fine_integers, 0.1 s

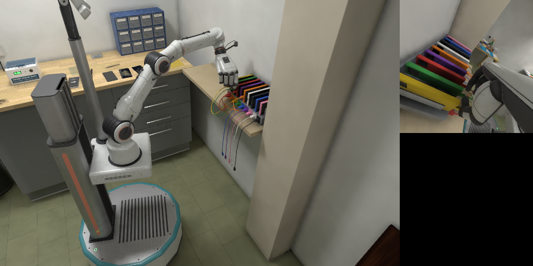R 675 245 998, 6 -4 -100, 17 -99 5, 8, tips 24 45 155, 25 87 157, 9 61 101, -14 58 89, -31 56 80. Base. Camera 271 -1060 1728, 13 78 -61, 98 -18 -1
67494,24461,99832,30875,2603,802,783,2378,4506,15482,2503,8749,15664,884,6090,10073,-1438,5794,8882,-3096,5602,7986,0,0,0

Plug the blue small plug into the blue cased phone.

66063,23656,100621,30881,2596,1085,811,2478,4406,15482,2503,8949,15664,884,6090,10373,-1438,5794,9182,-3021,5682,8207,3,2,0
